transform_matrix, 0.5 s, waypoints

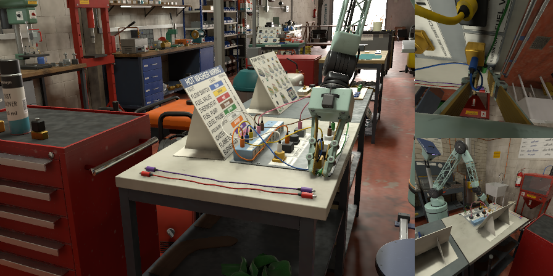R 709 -254 889, 60 10 -79, -17 99 0, 25. Base. Camera 1791 189 1315, -75 -59 -28, -61 79 -3
matrix: -0.782 -0.168 0.600 0.709 -0.134 0.986 0.101 -0.254 -0.608 -0.001 -0.794 0.889; gripper: 0.025
base: 0.000 0.000 0.000

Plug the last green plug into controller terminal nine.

matrix: -0.785 -0.167 0.597 0.709 -0.133 0.986 0.101 -0.253 -0.605 0.000 -0.796 0.887; gripper: 0.008
